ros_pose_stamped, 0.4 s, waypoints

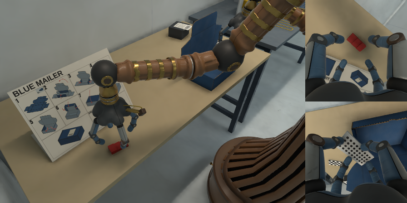R 452 -116 151, 17 -1 -99, 79 60 13, 97, tips 0 -58 178, 31 -1 178, 1 59 178, -31 -1 179. L 448 692 82, 0 0 -100, -98 21 0, 95, tips 0 58 179, 57 0 179, 0 -57 179, -57 0 179. Base. Camera -42 963 748, 53 -51 -68, -69 -72 -1
right_pose: {position: {x: 0.4521, y: -0.1160, z: 0.1508}, orientation: {x: 0.446, y: 0.891, z: 0.036, w: 0.078}}
right_gripper: {position: 0.0974}
right_thumb: {thumb_x: 0.0000, thumb_y: -0.0584, thumb_z: 0.1780}
right_index: {index_x: 0.0312, index_y: -0.0006, index_z: 0.1780}
right_middle: {middle_x: 0.0005, middle_y: 0.0587, middle_z: 0.1783}
right_ring: {ring_x: -0.0310, ring_y: -0.0013, ring_z: 0.1788}
left_pose: {position: {x: 0.4485, y: 0.6915, z: 0.0816}, orientation: {x: 0.629, y: -0.778, z: 0.000, w: 0.000}}
left_gripper: {position: 0.0955}
left_thumb: {thumb_x: 0.0000, thumb_y: 0.0580, thumb_z: 0.1787}
left_index: {index_x: 0.0572, index_y: 0.0002, index_z: 0.1788}
left_middle: {middle_x: 0.0003, middle_y: -0.0571, middle_z: 0.1788}
left_ring: {ring_x: -0.0573, ring_y: -0.0004, ring_z: 0.1786}
base: {forward: 0.0000, left: 0.0000, turn_left: 0.000}

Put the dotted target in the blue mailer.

right_pose: {position: {x: 0.4669, y: -0.0413, z: 0.1276}, orientation: {x: 0.377, y: 0.926, z: 0.004, w: 0.014}}
right_gripper: {position: 0.0829}
right_thumb: {thumb_x: 0.0000, thumb_y: -0.0509, thumb_z: 0.1761}
right_index: {index_x: 0.0147, index_y: 0.0004, index_z: 0.1700}
right_middle: {middle_x: -0.0003, middle_y: 0.0438, middle_z: 0.1751}
right_ring: {ring_x: -0.0125, ring_y: -0.0002, ring_z: 0.1697}
left_pose: {position: {x: 0.4487, y: 0.6917, z: 0.0813}, orientation: {x: 0.629, y: -0.778, z: 0.000, w: 0.000}}
left_gripper: {position: 0.0952}
left_thumb: {thumb_x: 0.0000, thumb_y: 0.0575, thumb_z: 0.1781}
left_index: {index_x: 0.0575, index_y: 0.0002, index_z: 0.1788}
left_middle: {middle_x: 0.0003, middle_y: -0.0574, middle_z: 0.1788}
left_ring: {ring_x: -0.0576, ring_y: -0.0004, ring_z: 0.1787}
base: {forward: 0.0001, left: 0.0000, turn_left: 0.000}
